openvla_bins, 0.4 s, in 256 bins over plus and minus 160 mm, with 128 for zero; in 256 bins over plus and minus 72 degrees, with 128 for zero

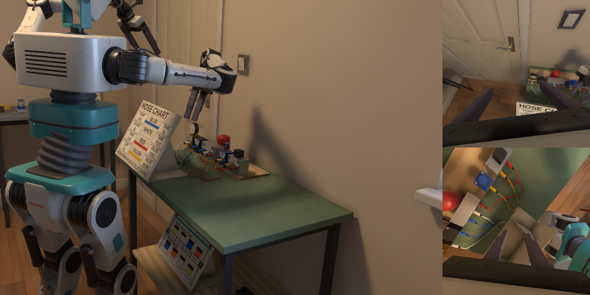R -125 -126 1630, -34 94 4, -43 -12 -89, 50. L -331 -433 1772, 36 66 66, 75 22 -63, 128. Base. Camera 551, 5 -96 -27

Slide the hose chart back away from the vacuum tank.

69 83 149 122 165 155 99 128 128 128 128 128 128 255 128 128 128
